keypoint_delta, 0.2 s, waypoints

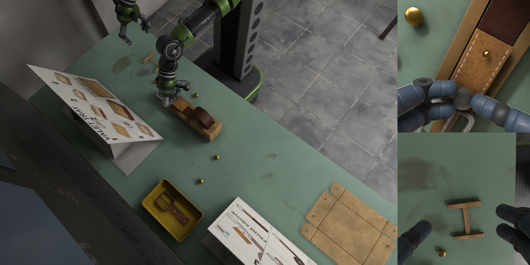R -296 775 755, 1 100 2, 69 -2 73, 69, tips 0 -43 145, 12 42 146, -12 42 146. L -155 869 507, 2 100 3, -34 4 -94, 13, tips 0 15 128, 12 -14 130, -12 -15 131. Base. Camera 903, -6 92 38, 100 6 0

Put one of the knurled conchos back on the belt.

R500500500497500497503500503t500500500i500500500m500500500 L500500500496499512500500481t500498499i500502499m500502499 B500500500
